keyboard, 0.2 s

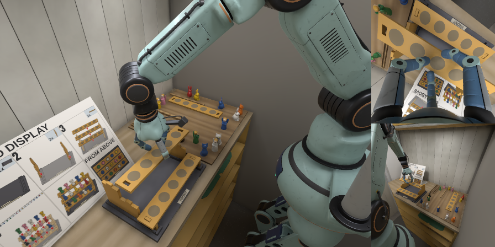R -85 470 470, 10 98 17, -52 20 -83, 38, tips 0 -16 142, 30 10 147, -31 11 147. Base. Camera 643, 0 62 78, 100 0 0

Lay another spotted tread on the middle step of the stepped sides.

> a3 f25 s7 q2 x15
